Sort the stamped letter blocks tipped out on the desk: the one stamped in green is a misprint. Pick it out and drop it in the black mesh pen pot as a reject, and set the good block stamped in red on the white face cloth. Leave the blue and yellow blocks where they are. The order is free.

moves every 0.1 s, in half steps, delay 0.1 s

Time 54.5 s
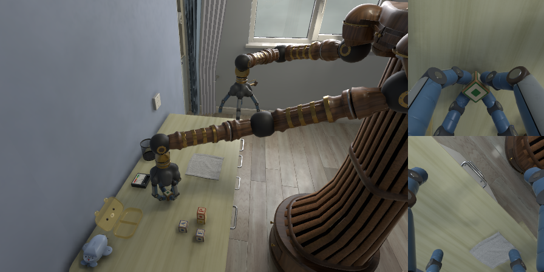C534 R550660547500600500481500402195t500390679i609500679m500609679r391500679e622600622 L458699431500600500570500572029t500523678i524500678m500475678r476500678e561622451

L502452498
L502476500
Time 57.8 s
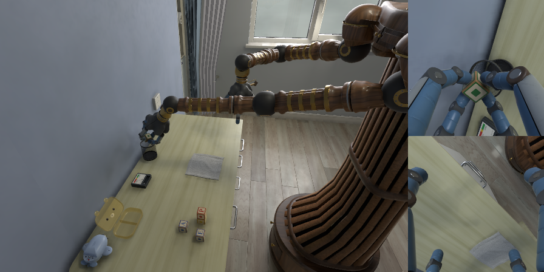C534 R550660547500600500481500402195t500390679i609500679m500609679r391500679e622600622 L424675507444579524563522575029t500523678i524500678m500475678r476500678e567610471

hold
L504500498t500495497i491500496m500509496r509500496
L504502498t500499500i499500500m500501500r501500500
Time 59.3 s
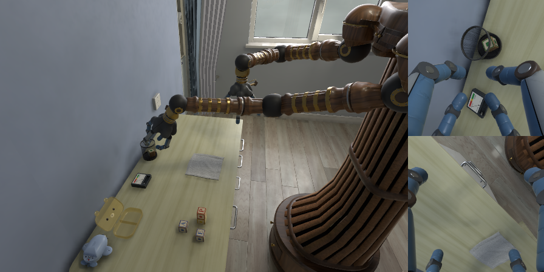C534 R551660547500600500481500402195t500390679i609500679m500609679r391500679e622601622 L438668487448583520559517579053t500536679i536500679m500464679r464500679e579618480

L558500413496486482500
L560500413496486482500
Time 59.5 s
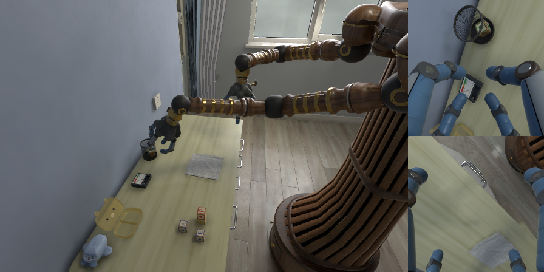C534 R550660547500600500481500402195t500390679i609500679m500609679r391500679e622601622 L444668478452586517556515582053t500536679i536500679m500464679r464500679e581620481

L560502411496486482500e500504496
L558504411496486482500e496502494
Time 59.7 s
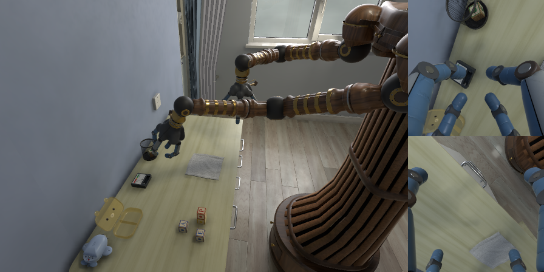C534 R550660547500600500481500402195t500390679i609500679m500609679r391500679e622601622 L451668468457589514553512584053t500536679i536500679m500464679r464500679e582621481

L558506413498486482500e492504490
L558508411498486482500e490506486
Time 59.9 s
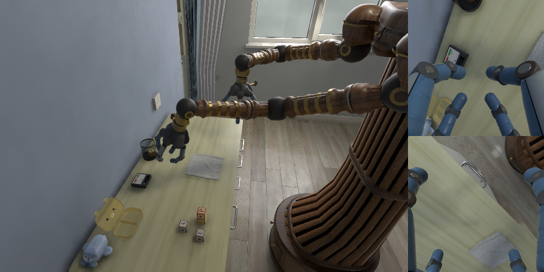C534 R550660547500600500481500402195t500390679i609500679m500609679r391500679e622600622 L458669459462592511549510587053t500536679i536500679m500464679r464500679e583622481

L558508411496486482500e488506484
L558508411496486482500
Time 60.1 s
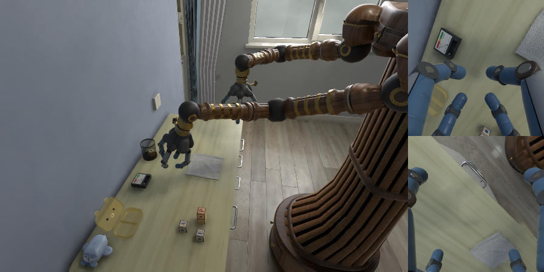C534 R550660547500600500481500402195t500390679i609500679m500609679r391500679e622600622 L464670450467594509545507589053t500536679i537500679m500464679r464500679e583623481

L558510411496486482500
L558512411496486482500
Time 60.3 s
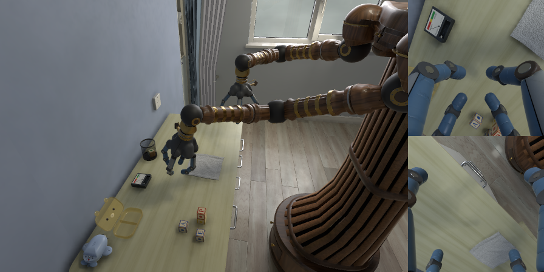C534 R550660547500600500481500402195t500390679i609500679m500609679r391500679e622600622 L472671438474596506540505592053t500536679i537500679m500464679r464500679e582626478

L558514413498486482500
L558516413498486482500
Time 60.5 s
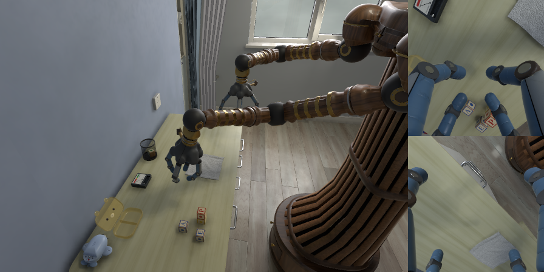C534 R550660547500600500481500402195t500390679i609500679m500609679r391500679e622600622 L477672431478597504536504593053t500536679i537500679m500464679r464500679e582626477

L558518411498488482500e479508471
L556520415498488482500
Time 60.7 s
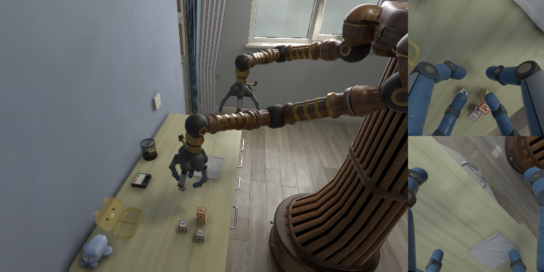C534 R550660547500600500481500402195t500390679i609500679m500609679r391500679e622600622 L484674421484599503532502595053t500536679i537500679m500464679r464500679e581628474

L550522423496486482500e477500473
L542524435496486482500e474482485
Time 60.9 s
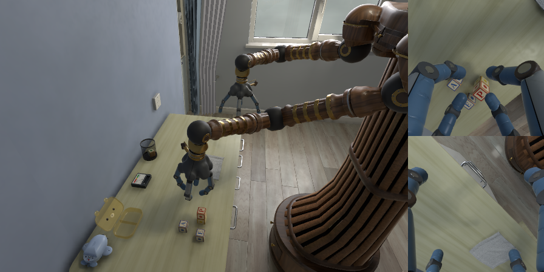C534 R550660547500600500481500402195t500390679i609500679m500609679r391500679e622601622 L490676412490599502528501596053t500536679i537500679m500464679r464500679e579629471

L529522455498490488500e480482490
L519520472498494492500e490498488
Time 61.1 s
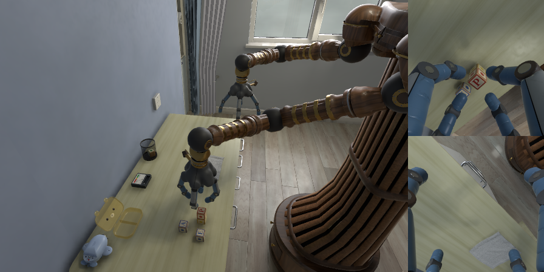C534 R550660547500600500481500402195t500390679i609500679m500609679r391500679e622601622 L495679405496600501522500597053t500536679i537500679m500464679r464500679e577628470

L510514484e494504490
hold
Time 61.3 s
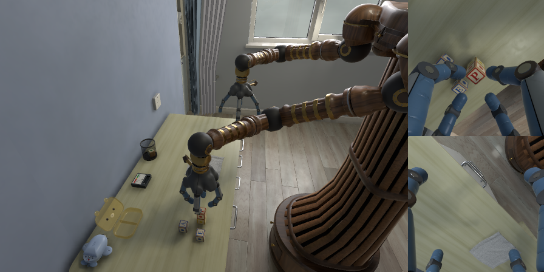C534 R550660547500600500481500402195t500390679i609500679m500609679r391500679e622600622 L497681402499600500520500598053t500536679i537500679m500464679r464500679e576627469

hold
hold
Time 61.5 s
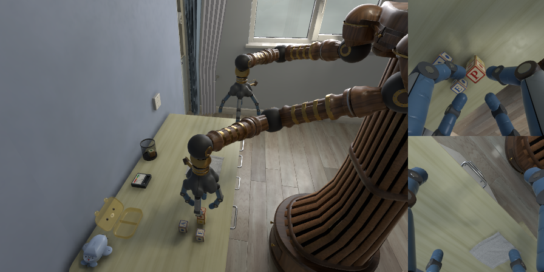C534 R550660547500600500481500402195t500390679i609500679m500609679r391500679e622601622 L498682401500600500520500598053t500536679i537500679m500464679r464500679e576628469

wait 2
L500500500
hold
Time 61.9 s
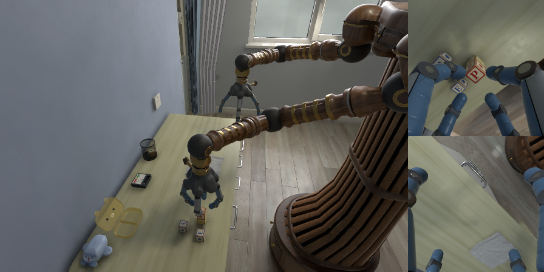C534 R550660547500600500481500402195t500390679i609500679m500609679r391500679e622601622 L497682401500600500520500598053t500536679i537500679m500464679r464500679e576628469

hold
hold
L500532498
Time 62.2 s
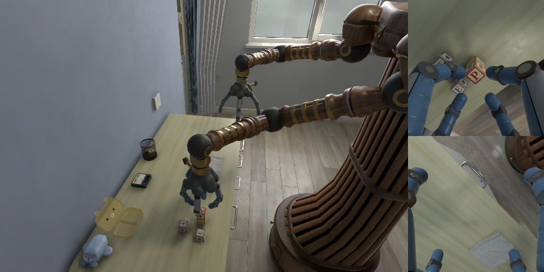C534 R550660547500600500481500402195t500390679i609500679m500609679r391500679e622601622 L497682402500600500520500598053t500536679i537500679m500464679r464500679e576628469

L500562496
L500562496
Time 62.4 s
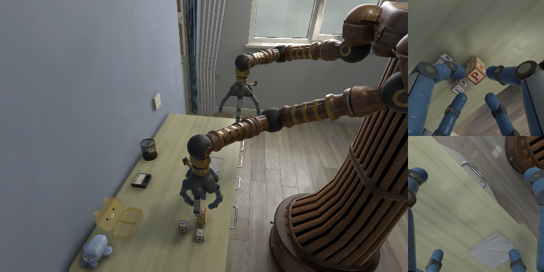C534 R550660547500600500481500402195t500390679i609500679m500609679r391500679e622601622 L497685402500600500520500598053t500536679i537500679m500464679r464500679e576629468

L500542498
L502520498
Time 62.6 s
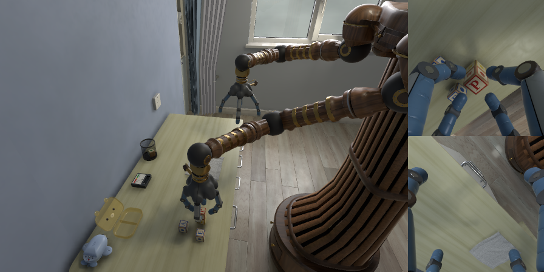C534 R550660547500600500481500402195t500390679i609500679m500609679r391500679e622601622 L497692401500600500520500598053t500536679i537500679m500464679r464500679e577632467

hold
hold
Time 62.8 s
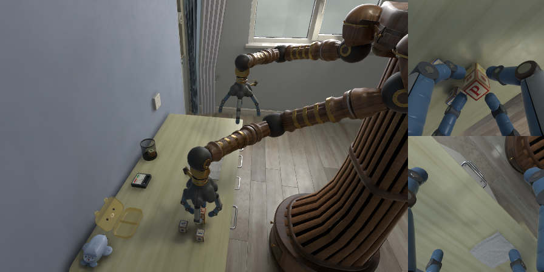C534 R550660547500600500481500402195t500390679i609500679m500609679r391500679e622601622 L497695401500600500520500598053t500536679i537500679m500464679r464500679e578633467

L502500498
Lt500497500i498500500m500503500r504500500
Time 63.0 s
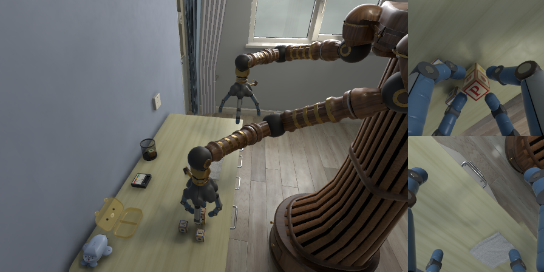C534 R550660547500600500481500402195t500390679i609500679m500609679r391500679e622601622 L497695402500600500520500598053t500536679i537500679m500464679r464500679e578633467

Lt500495500i495500500m500505500r506500500
Lt500495500m500506500
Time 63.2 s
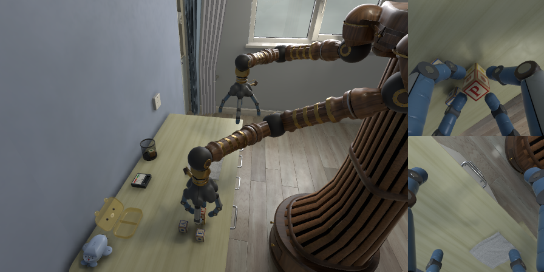C534 R550660547500600500481500402195t500390679i609500679m500609679r391500679e622601622 L497695401500600500520500598052t500536679i536500679m500464679r464500679e578633467

Lt500495500i495500500m500506500r506500500
Lt500495500i495500500m500506500r506500500
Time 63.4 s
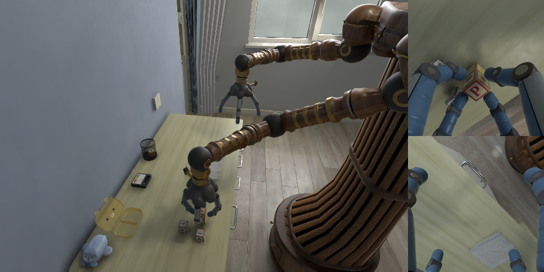C534 R550660547500600500481500402195t500390679i609500679m500609679r391500679e622601622 L497695401500600500520500598045t500532679i533500679m500468679r468500679e578633467

Lt500495500i495500500m500506500r506500500
Lt500495500i495500500m500506500r506500500
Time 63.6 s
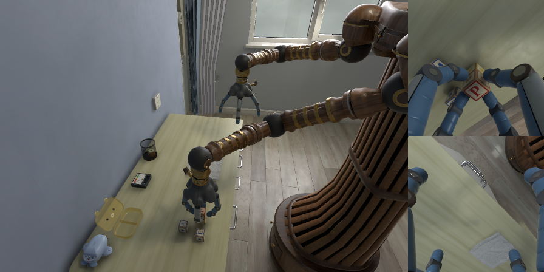C534 R550660547500600500481500402195t500390679i609500679m500609679r391500679e622601622 L497695401500600500520500598039t500529679i530500679m500471679r471500679e578633467

Lt500495500i495500500m500506500r506500500
Lt500499500i495500500m500502499r504500499
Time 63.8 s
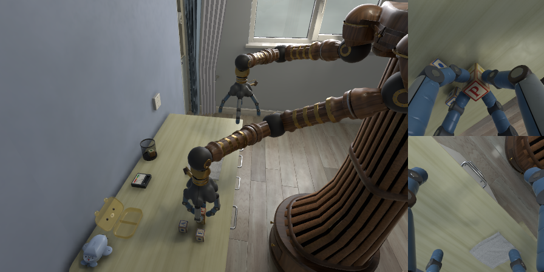C534 R550660547500600500481500402195t500390679i609500679m500609679r391500679e622601622 L497695401500600500520500598032t500526679i527500679m500475680r475500680e578633467

Lt500497498i496500498m500505497r505500497
Lt500492496i490500495m500512494r512500494
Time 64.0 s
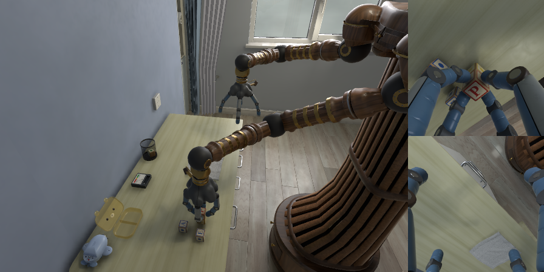C534 R550660547500600500481500402195t500390679i609500679m500609679r391500679e622601622 L497695401500600500520500598031t500525680i526500680m500475680r476500680e578633467

Lt500488494i484500491m500518491r518500490
L502496498t500487494i482500491m500519490r519500490
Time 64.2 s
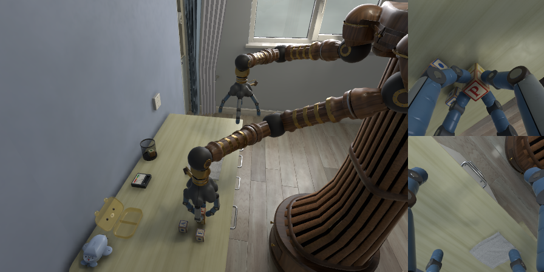C534 R550660547500600500481500402195t500390679i609500679m500609679r391500679e622601622 L497695401500600500520500598030t500525679i526500679m500476679r476500679e578633467

L502480498i483500491
L502462498
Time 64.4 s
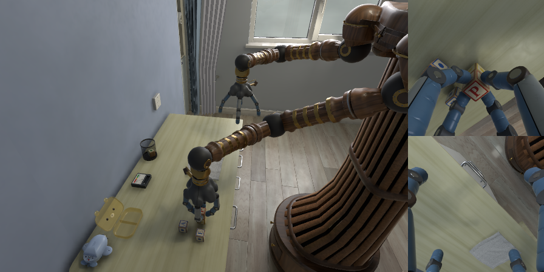C534 R550660547500600500481500402195t500390679i609500679m500609679r391500679e622601622 L497695401500600500520500598029t500524679i525500679m500476679r477500679e578633467

L500448498t500490495i486500493m499516492r516500492e486476506
L500446498t500492496i488500494m499513494r513500494e484472506
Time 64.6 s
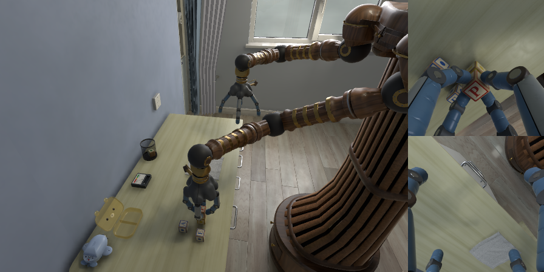C534 R550660547500600500481500402195t500390679i609500679m500609679r391500679e622601622 L497691401500600500520500598028t500524679i525500679m500476679r477500679e578632467

L502464498
hold
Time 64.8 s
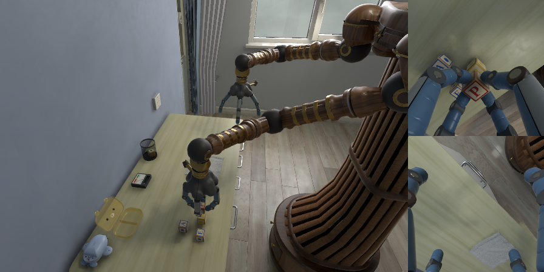C534 R550660547500600500481500402195t500390679i609500679m500609679r391500679e622600622 L497685402499600500520500598029t500524679i525500679m500476679r477500679e576629468

hold
hold
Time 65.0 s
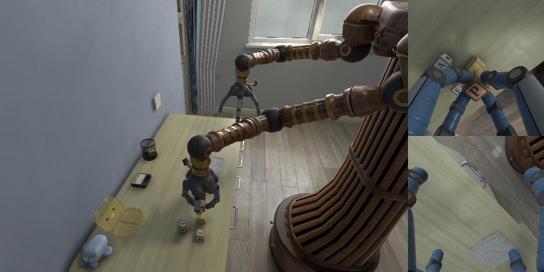C534 R550660547500600500481500402195t500390679i609500679m500609679r391500679e622600622 L497683401500600500520500598029t500524679i525500679m500476679r477500679e576628468

L501492524
L503484552
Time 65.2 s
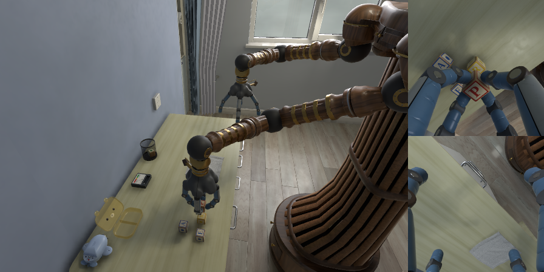C534 R550660547500600500481500402195t500390679i609500679m500609679r391500679e622600622 L497683403500600500520500598029t500524679i525500679m500476679r477500679e577628469

L504482580
L506490598
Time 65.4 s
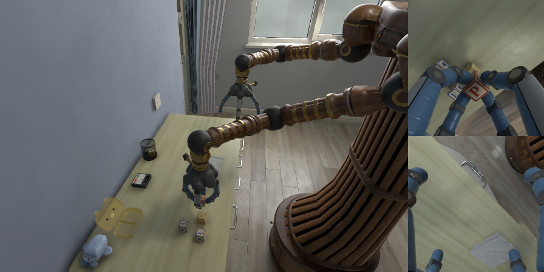C534 R550660547500600500481500402195t500390679i609500679m500609679r391500679e622600622 L497681409500600500520500598029t500524679i525500679m500476679r477500679e578628471

L505496604e537488549
L503500604e535486547
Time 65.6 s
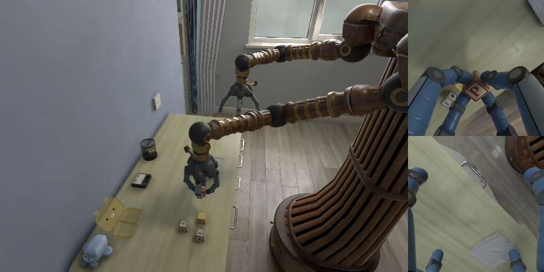C534 R550660547500600500481500402195t500390679i609500679m500609679r391500679e622600622 L498681421500600499520501598029t500524679i525500679m500476679r477500679e582627477

L503502604e535488541
L505506602e535492535
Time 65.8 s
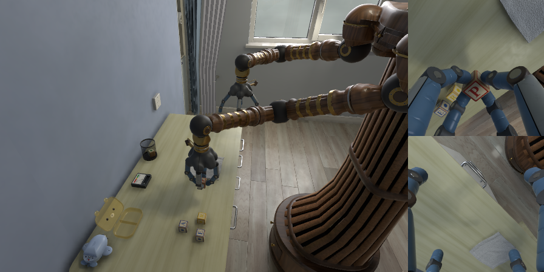C534 R550660547500600500481500402195t500390679i609500679m500609679r391500679e622601622 L498681433500600500520501598029t500524679i525500679m500476679r477500679e587626483

L505510602t500491495m500514493r515500492e533492533
L505512604t500491496m500513494r514500493e531490531
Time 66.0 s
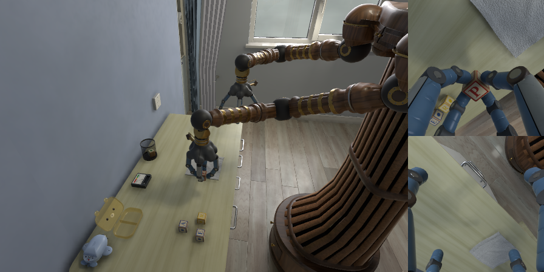C534 R550660547500600500481500402195t500390679i609500679m500609679r391500679e622601622 L498682447500600499520501598029t500524679i525500679m500476679r477500679e594625489

L505516602t500490495i486500493m500515493r515500492
L504520600r516500492
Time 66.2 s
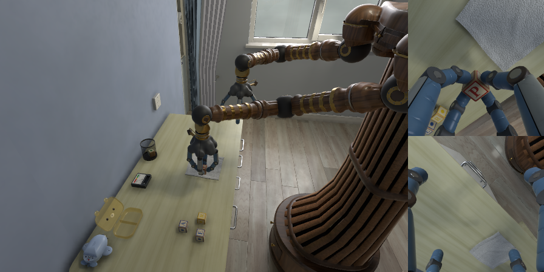C534 R550660547500600500481500402195t500390679i609500679m500609679r391500679e622601622 L498683456500600499520501598029t500524679i525500679m500476679r477500679e596624491

L504528598t500488494i484500491m500517491r518500490
L504534596i483500491m500518491
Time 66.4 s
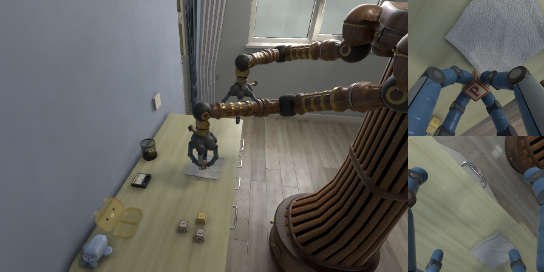C534 R550660547500600500481500402195t500390679i609500679m500609679r391500679e622600622 L499686468500600499520501598029t500524679i525500679m500476679r477500679e599624493

L504542582e514498508
L504548566e508500504
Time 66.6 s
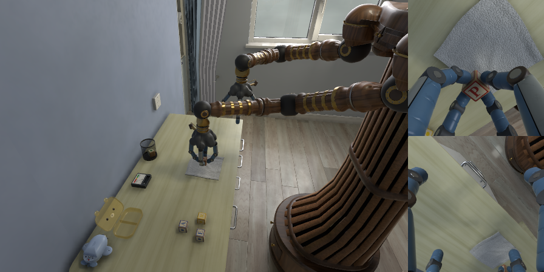C534 R550660547500600500481500402195t500390679i609500679m500609679r391500679e622600622 L499691478500600499520501598028t500524679i525500678m500476679r477500679e602624495

L503546542
L503540524
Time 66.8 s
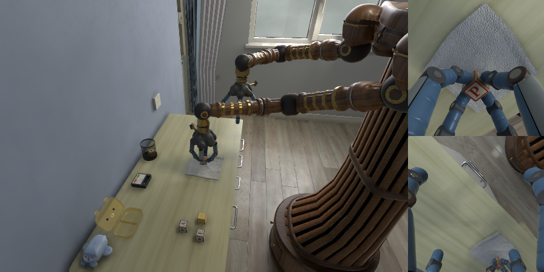C534 R550660547500600500481500402195t500390679i609500679m500609679r391500679e622600622 L499698486500600499520501598028t500524679i525500678m500476679r477500679e603624495

L502530510
L502518502t500490495i486500493m499515493r516500492
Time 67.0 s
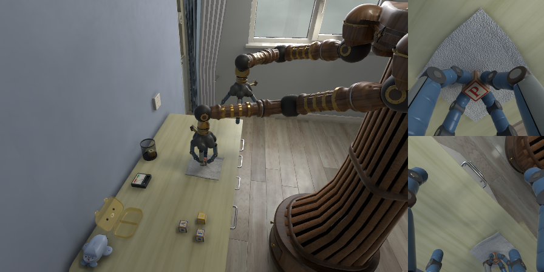C534 R550660547500600500481500402195t500390679i609500679m500609679r391500679e622600622 L499701487500600499520501598028t500524679i525500678m500476679r477500679e604625495

L502506496t500491496i488500494m499512494r513500494
L502500496
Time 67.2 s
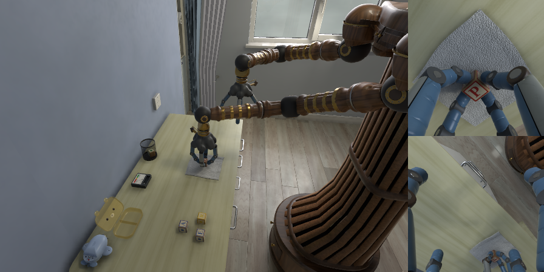C534 R550660547500600500481500402195t500390679i609500679m500609679r391500679e622600622 L499702487500600500520500598029t500524679i525500678m500476679r477500679e604626494

hold
hold
L502500498t500496498i494500497m500507497r507500497
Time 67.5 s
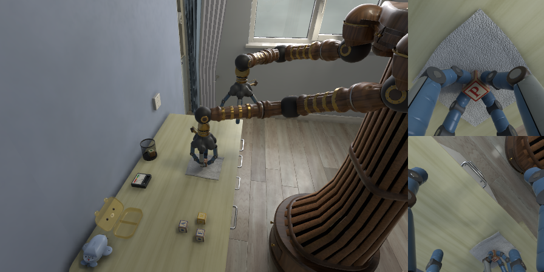C534 R550660547500600500481500402195t500390679i609500679m500609679r391500679e622600622 L499702487500600500520500598029t500525679i525500678m500476679r477500679e604626494

Lt500501500i499500500m500501500r501500500
Li501500500m500499500r499500500
L500494498t500501500i501500500m500498500r498500500
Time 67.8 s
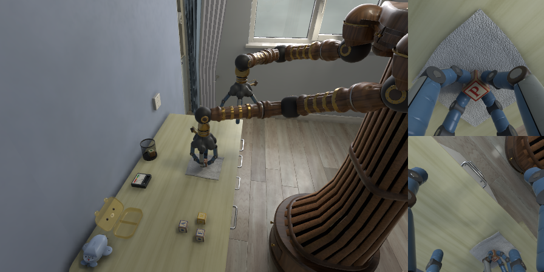C534 R550660547500600500481500402195t500390679i609500679m500609679r391500679e622600622 L499702487500600500520500598031t500526679i526500679m500475679r476500680e604626494

L500484496t500502499i502500499m500498499r498500499
L502472496t500503500i503500500m500497500r497500500
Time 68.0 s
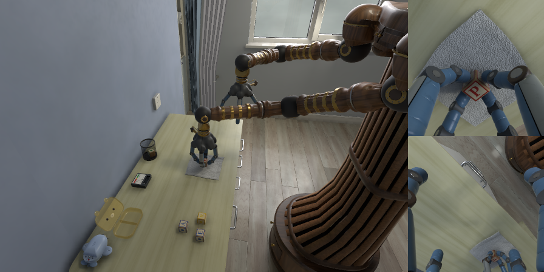C534 R550660547500600500481500402195t500390679i609500679m500609679r391500679e622600622 L499702487500600500520500598033t500527679i527500679m500474679r475500680e604626494

L506450496t500508500i508500500m500491500r491500500
L508432492t500512500i513500500m500487500r486500500
